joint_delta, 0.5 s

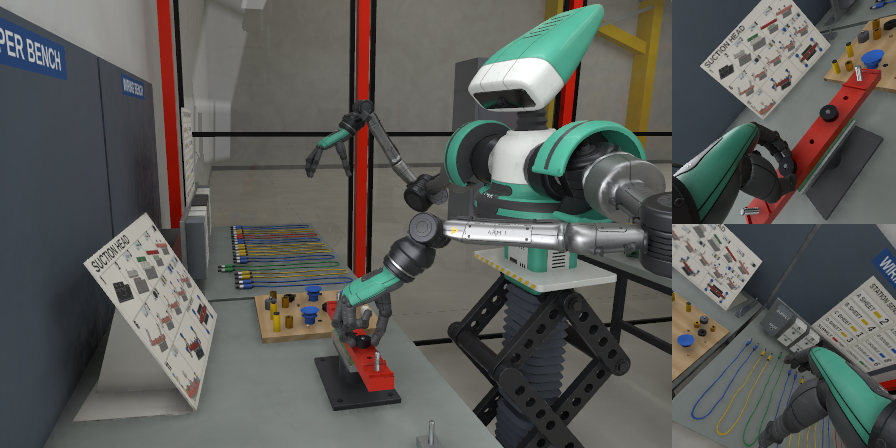R joints 13 58 40 114 67 -108 2, 377 -480 304, 0 0 -100, 100 0 0, 96, tips 15 -12 123, 21 106 124, 4 106 125, -13 107 122, -28 104 102. L joints 63 75 -70 121 59 -53 33, 466 234 97, 0 0 -100, -94 34 0, 23, tips 15 -28 124, 24 -66 125, 6 -66 125, -10 -40 66, -21 -39 59. Torso joints 310. Base. Camera 687 1006 463, -21 -96 -20, -98 22 1

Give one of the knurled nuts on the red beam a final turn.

Rt500500500 L500500500500500500500482t502478492i499511497m500512496r500500495l501499495 B500500500
